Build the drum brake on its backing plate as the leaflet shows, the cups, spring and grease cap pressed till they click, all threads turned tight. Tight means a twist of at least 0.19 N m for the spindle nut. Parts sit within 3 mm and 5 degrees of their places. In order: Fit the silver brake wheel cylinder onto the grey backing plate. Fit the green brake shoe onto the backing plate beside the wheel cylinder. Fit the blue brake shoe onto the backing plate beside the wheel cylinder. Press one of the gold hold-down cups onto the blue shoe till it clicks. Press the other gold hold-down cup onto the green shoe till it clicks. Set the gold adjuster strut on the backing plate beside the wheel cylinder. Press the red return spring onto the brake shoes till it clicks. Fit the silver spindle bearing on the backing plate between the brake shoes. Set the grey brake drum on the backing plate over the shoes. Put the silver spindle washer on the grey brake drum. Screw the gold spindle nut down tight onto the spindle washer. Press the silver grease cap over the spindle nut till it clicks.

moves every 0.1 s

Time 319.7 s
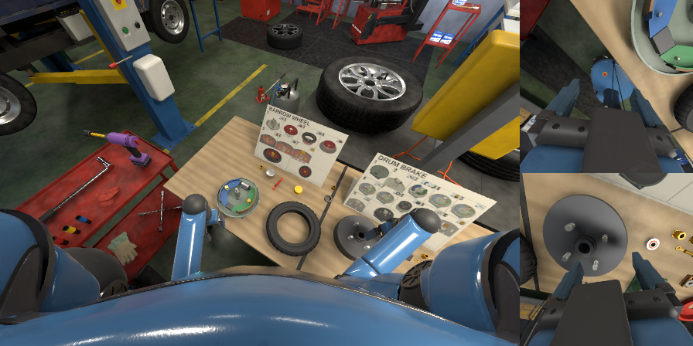C558 R619700295497600500599503490091e556656248 L445703309500600500599500513094e443654229

R535503486499509499500
R538503485500510499500
R536504485500509499500
R533505486499509500500
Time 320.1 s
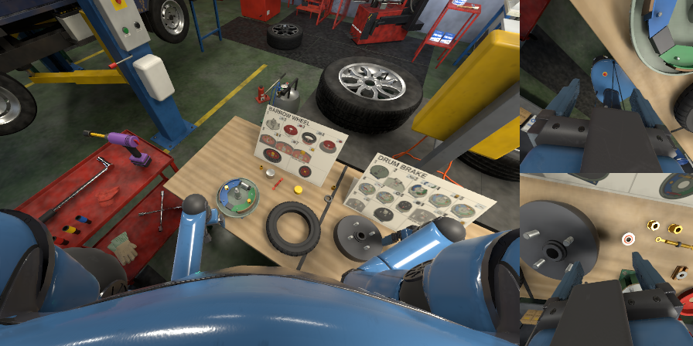C558 R635702289497600500597503476091e565655252 L445703309500600500599500513094e442654229

R536507484499510500500
R542509482500511499500
R539509483500511499500
R534509484500510499500
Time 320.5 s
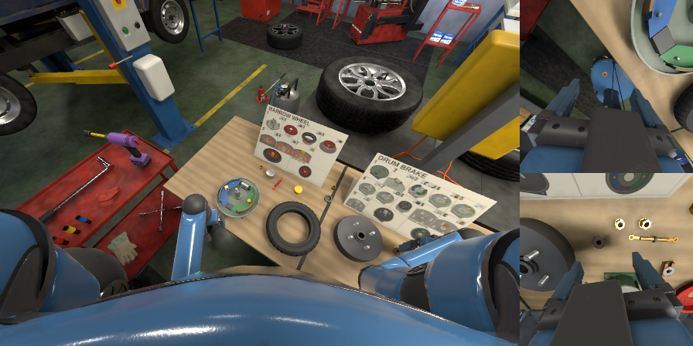C558 R652706282497600501592503460091e577652254 L445703309500600500599500513094e442654229

R534511484499509499500
R537512484499510499500
R539513483500510499500
R537514483500510499500
